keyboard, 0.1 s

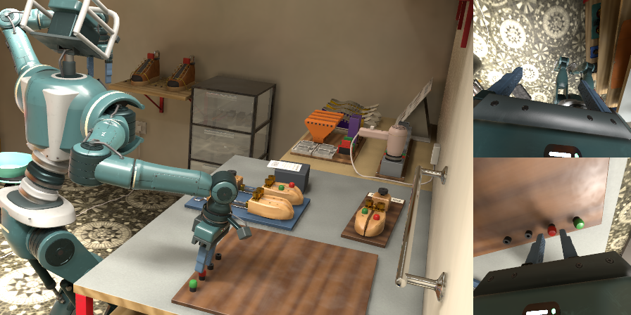R -30 675 1172, -17 98 6, -39 -1 -92, 30. L -473 412 2006, 0 100 0, 70 0 -72, 110. Base. Camera 728, 2 32 95, 100 -7 0

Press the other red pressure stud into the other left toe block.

R> d1 f6
